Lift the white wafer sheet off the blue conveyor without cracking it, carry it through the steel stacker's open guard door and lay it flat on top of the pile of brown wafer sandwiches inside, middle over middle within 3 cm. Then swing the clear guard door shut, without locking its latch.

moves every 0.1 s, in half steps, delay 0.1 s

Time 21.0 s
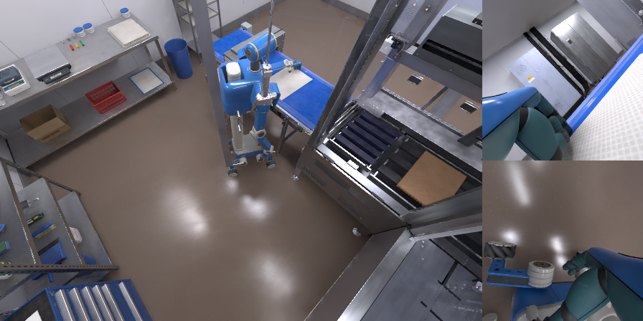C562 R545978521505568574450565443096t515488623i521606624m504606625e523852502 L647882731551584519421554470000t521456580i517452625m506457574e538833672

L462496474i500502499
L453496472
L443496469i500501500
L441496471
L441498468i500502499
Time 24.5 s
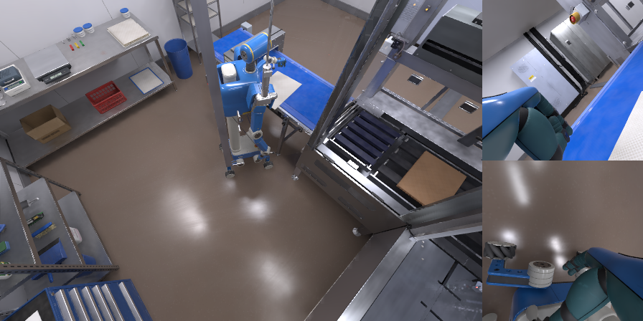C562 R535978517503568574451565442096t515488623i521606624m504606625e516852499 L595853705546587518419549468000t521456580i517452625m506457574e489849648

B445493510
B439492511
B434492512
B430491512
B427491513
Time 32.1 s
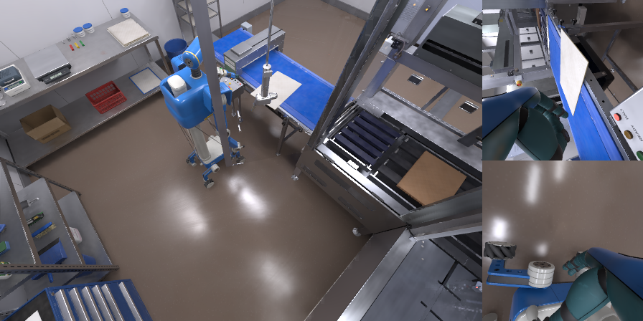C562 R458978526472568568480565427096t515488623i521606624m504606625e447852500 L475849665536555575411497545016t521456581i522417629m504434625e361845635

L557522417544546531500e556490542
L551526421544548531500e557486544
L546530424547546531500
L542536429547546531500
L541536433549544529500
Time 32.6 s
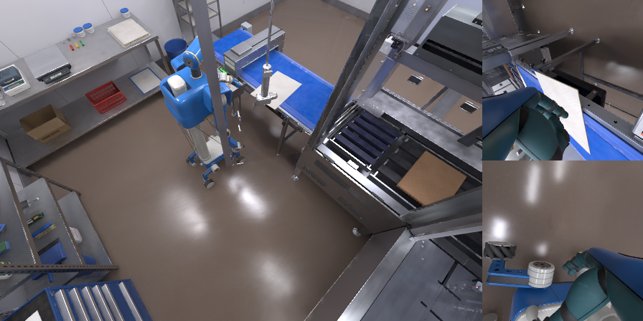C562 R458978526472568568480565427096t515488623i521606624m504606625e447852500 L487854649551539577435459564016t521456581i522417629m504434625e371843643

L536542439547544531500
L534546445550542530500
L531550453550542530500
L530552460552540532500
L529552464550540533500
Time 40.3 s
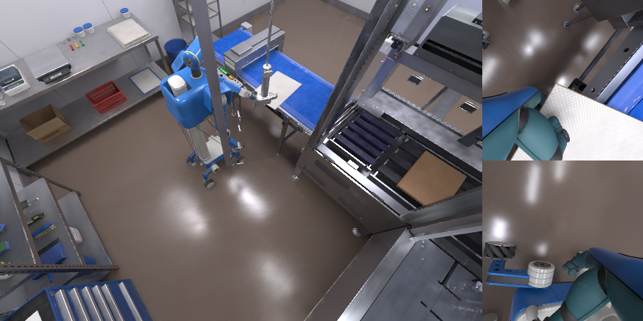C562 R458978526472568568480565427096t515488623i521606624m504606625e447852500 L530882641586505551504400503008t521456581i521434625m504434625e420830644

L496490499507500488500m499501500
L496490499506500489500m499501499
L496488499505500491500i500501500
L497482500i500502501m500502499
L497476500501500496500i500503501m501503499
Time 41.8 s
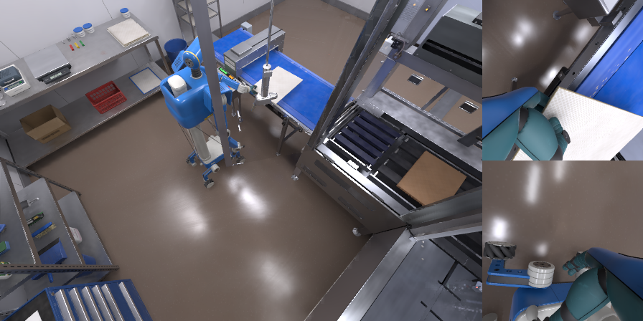C562 R458978526472568568480565427096t515488623i521606624m504606625e447852500 L529861641586496550497400498011t521457581i521432626m504431626e418826651

L498476499i500506499m500508499
Li499509498m502512498
hold
hold
L469498503
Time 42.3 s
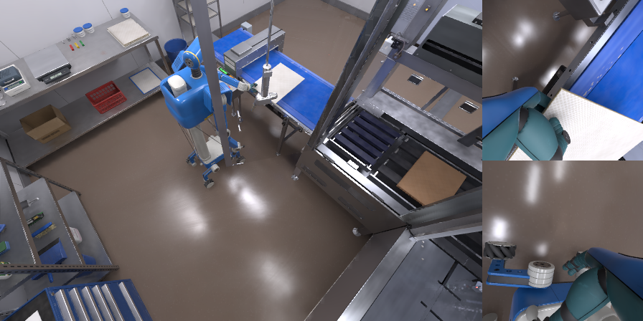C562 R458978526472568568480565427096t515488623i521606624m504606625e447852500 L529856641586497551497400498007t521457581i522436625m503435626e419824653

L439498505501498496500
L418498509499498494500e433522526
L417496507e430520523
L420496510499498494500
L421498508
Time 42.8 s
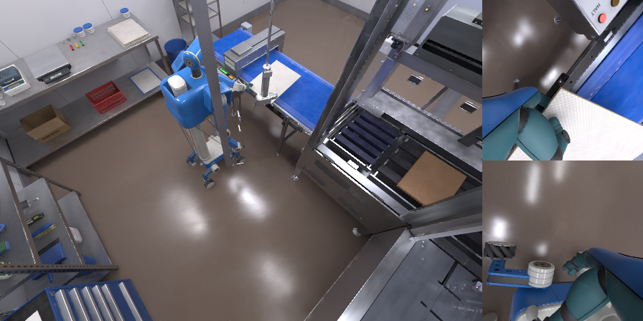C562 R458978526472568568480565427096t515488623i521606624m504606625e447852500 L517856642586495551495400499006t521457581i522437625m503436626e408827657

L421500508499498494500
L420498507
L420498507499498494500
L420498507
L420498507501498496500
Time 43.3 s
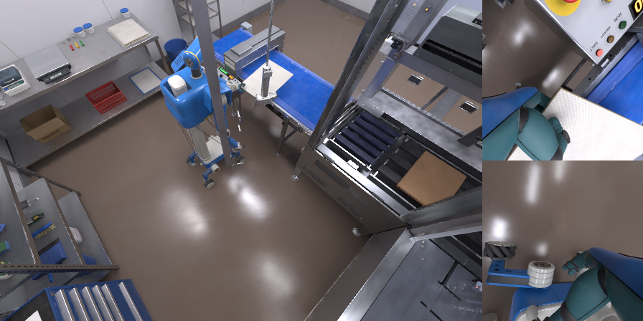C562 R458978526472568568480565427096t515488623i521606624m504606625e447852500 L499856644585494552493400500006t521457581i522437625m503436626e392828662

L420498507501498496500
L421498505499498494500
L422498507
L421498508499498494500
L425498506
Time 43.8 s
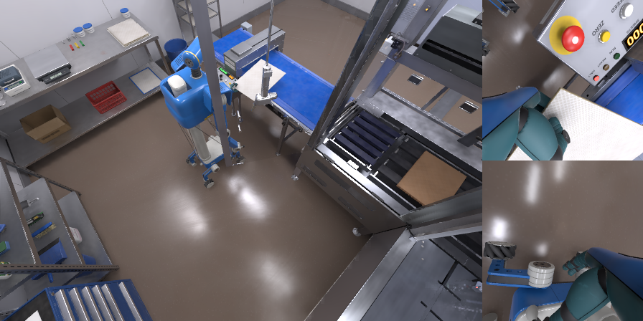C562 R458978526472568568480565427096t515488623i521606624m504606625e447852500 L480856645584492553491400500006t521457581i522437625m503436626e375827665

L448498504
hold
L496496499
hold
hold
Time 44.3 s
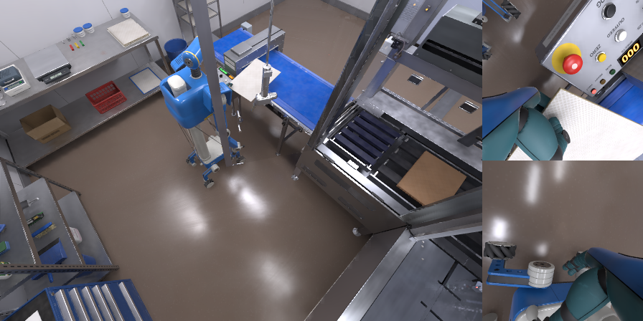C562 R458978526472568568480565427096t515488623i521606624m504606625e447852500 L470857646584491554490401500006t521457581i522437625m503436626e366824666

hold
hold
B494501494
B484502484
B472504473
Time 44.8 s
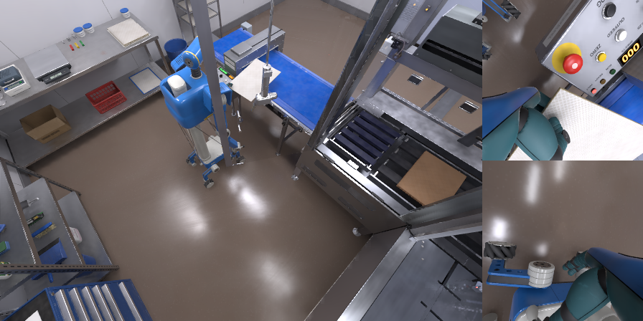C562 R458978525472568568480565427096t515488623i521606624m504606625e446852499 L471857645584492553490401500006t521457581i522437625m503436626e366824665

B462505463
B452507453
B444509445
B436511438
B432512433
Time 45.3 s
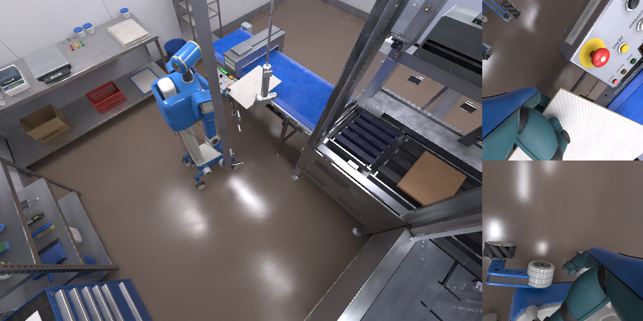C562 R436978507482567571470565431096t515488623i521606624m504606625e421852483 L465857624591491541490401502006t521457581i522437625m503436626e364824659

B431512431
B431512432
B433511434
B437510438
B443509443
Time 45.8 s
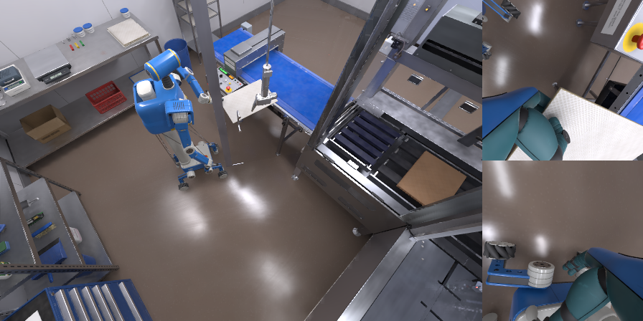C562 R393978484499567574454565440096t515488623i521606624m504606625e373852465 L449856591598491518490401504006t521457581i522437625m503436626e359824649

B451508451
B460506460
B471504472
B483502483
B493500494
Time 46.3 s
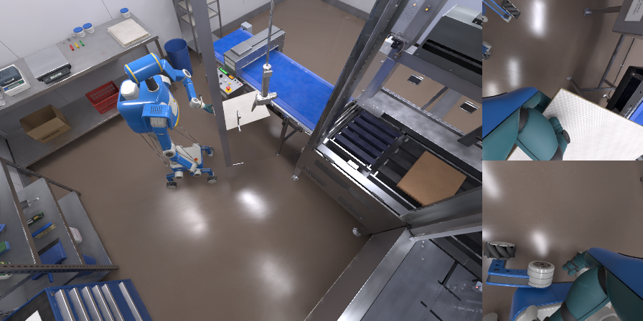C562 R361978475512567573445566448096t515488623i521606624m504606625e338852459 L433856571600491502491401506006t521457581i522437625m503436626e355824643

B495498499
B491496501
B484494500
B478492500
B472489500
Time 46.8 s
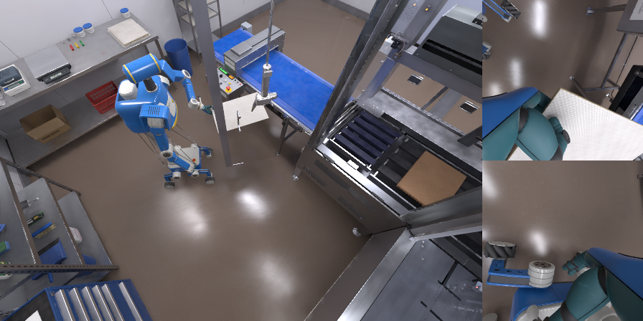C562 R356978473512568573444565449096t515488623i521606624m504606625e332852457 L430857569600492501492401506006t521457581i522437625m503436626e351824640

B466487501
B460485501
B455484500
B451481500
B446480500
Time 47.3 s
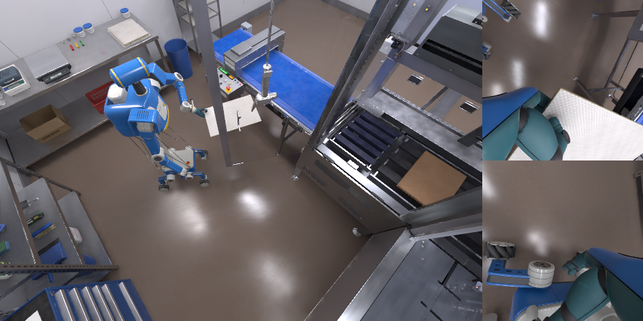C562 R339978464512568573444565448096t515488623i521606624m504606625e315852448 L413857560600492501492401506006t521457581i522437625m503436626e334824632

B441478500
B438477500
B435475500
B433475500
B430474500
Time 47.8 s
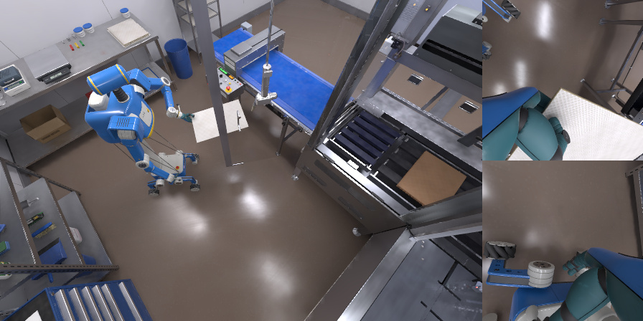C562 R307978448512568573444565449096t515488623i521606624m504606625e280852430 L380857543600491501491401506006t521457581i522437625m503436626e299824613

B429474500
B427473500
B426473500
B427473500
B427472500
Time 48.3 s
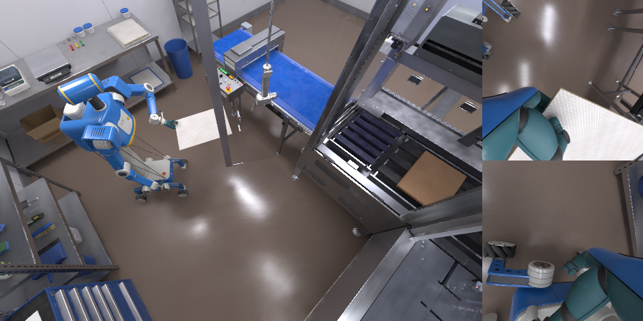C562 R271978430512568573444565449096t515488623i521606624m504606625e245852412 L345857525600491501491401506006t521457581i522437625m503436626e263824595

B429473500
B430474500
B433475500
B434475500
B438477500
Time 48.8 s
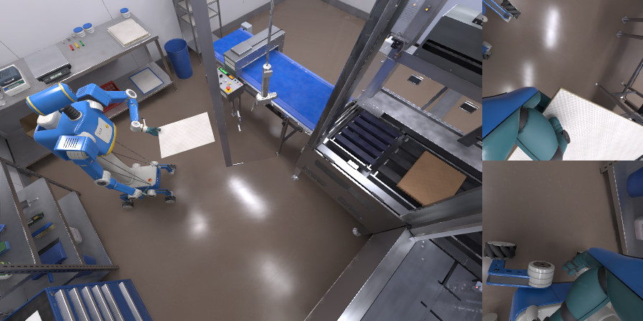C562 R238978412512568573444565449096t515488623i521606624m504606625e211852394 L311856507600491501491401506006t521457581i522437625m503436626e230824578

B441478500
B445480500
B450481500
B455483500
B460485500
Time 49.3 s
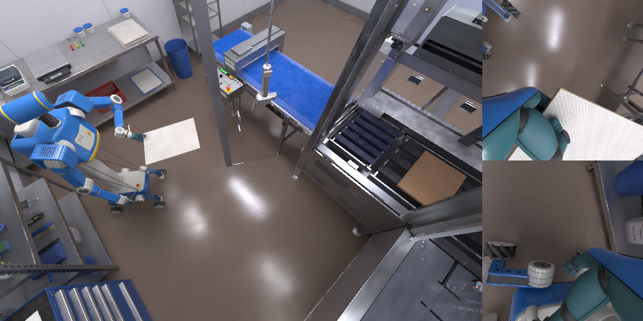C562 R213978399512567573444565449096t515488623i521606624m504606625e190852383 L286856495600491501491401506006t521457581i522437625m503436626e208824567

B466487500
B471489500
B477491500
B483494500
B489496500
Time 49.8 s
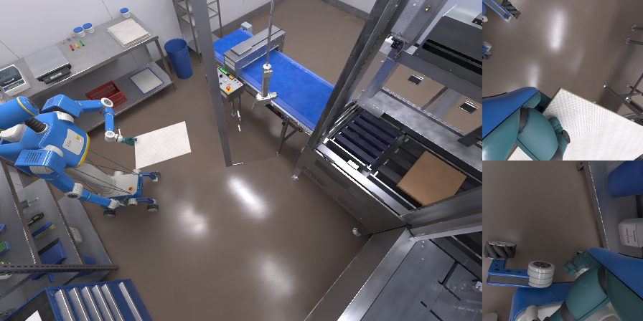C562 R196978390512567573444565449096t515488623i521606624m504606625e172852374 L269856486600491501491401506006t521457581i522437625m503436626e191824558

hold
hold
B500500500
B498499500
B497499500
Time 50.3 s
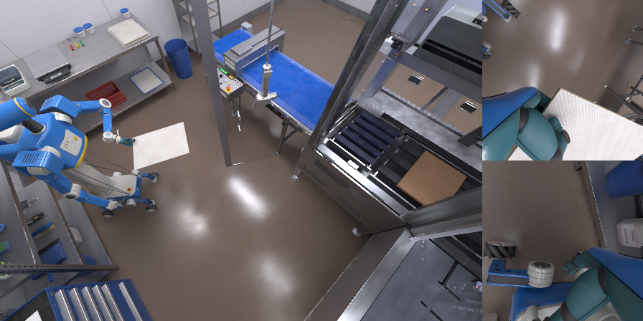C562 R194978389512568573444565449096t515488623i521606624m504606625e171852373 L268857485600492501491401506006t521457581i522437625m503436626e189824557

B496499500
B495498500
B494498500
B494498500
B493498500
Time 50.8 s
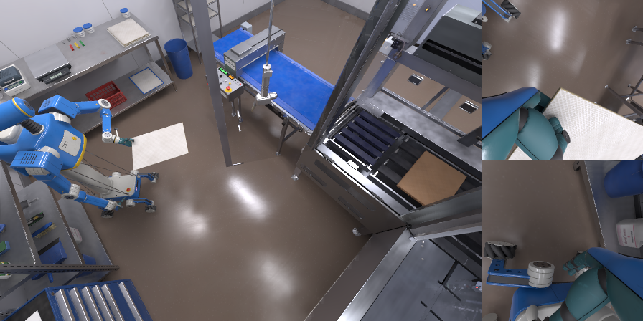C562 R192978388512568573444565449096t515488623i521606624m504606625e169852372 L266857484600491501491401506006t521457581i522437625m503436626e187824556

B492497500
B491496500
B491496500
B491496500
B490497500
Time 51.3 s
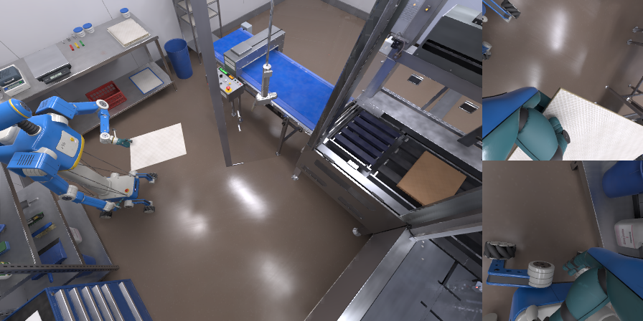C562 R188978386512568573444565449096t515488623i521606624m504606625e165852370 L262857482600491501491401506006t521457581i522437625m503436626e183824554

B489496500
B489496500
B490496500
B490496500
B489496500
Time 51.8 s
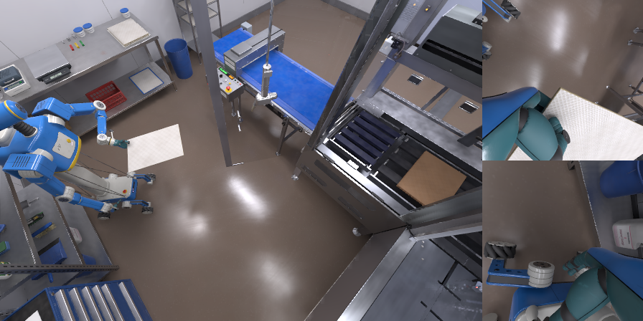C562 R182978384512568573444565449096t515488623i521606624m504606625e159852367 L256856479600491501491401506006t521457581i522437625m503436626e177824551

B489496500
B489496500
B490496500
B490497500
B491497500
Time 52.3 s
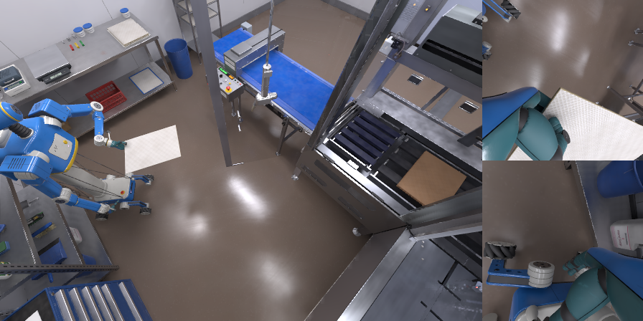C562 R178978381512568573444565449096t515488623i521606624m504606625e155852365 L251856477600491501491401506006t521457581i522437625m503436626e173824549

B491497500
B492496500
B492497500
B493497500
B493498500
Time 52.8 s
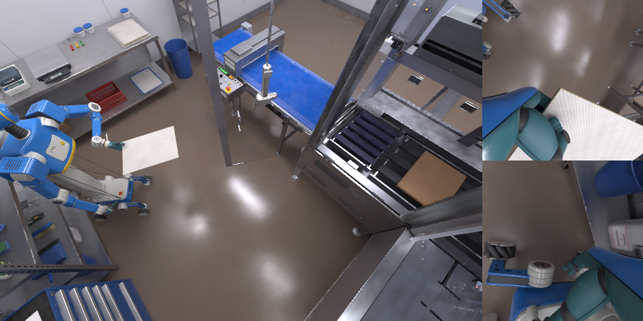C562 R174978379512568573444565449096t515488623i521606624m504606625e150852363 L247856475600491501491401506006t521457581i522437625m503436626e169824547

B494498500
B495498500
B496498500
hold
B498500500
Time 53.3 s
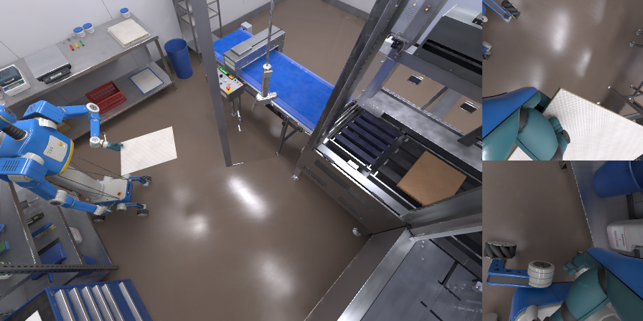C562 R171978378512568573444565449096t515488623i521606624m504606625e148852362 L244856473600491501491401506006t521457581i522437625m503436626e166824545

hold
hold
hold
hold
hold
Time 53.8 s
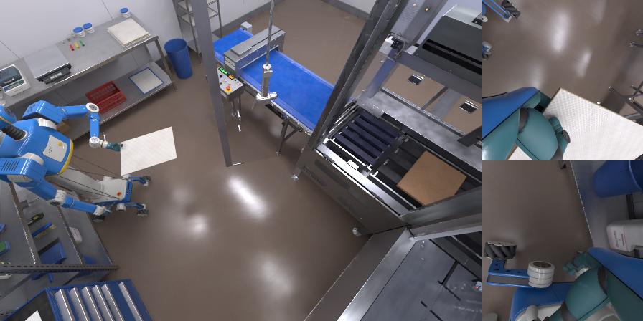C562 R170978378512568573444565449096t515488623i521606624m504606625e147852362 L244857473600491501491401506006t521457581i522437625m503436626e166824545

hold
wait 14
B503498499
B509494496
B517488493
B525482489
